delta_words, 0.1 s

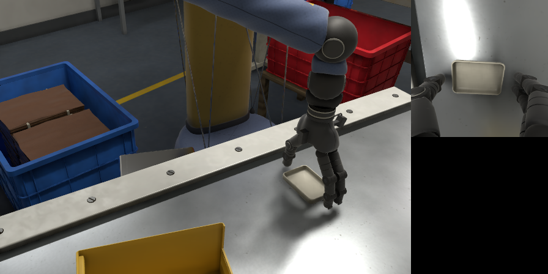R 256 681 788, 0 100 -2, 49 -2 -87, 147, tips 0 -85 176, 15 84 178, -15 84 178. Camera 711, 0 58 82, 100 0 0

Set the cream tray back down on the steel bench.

R left 3 up 39 away 8 tipnear 5 tipright 2 close 7t500504500i500496500m500497500
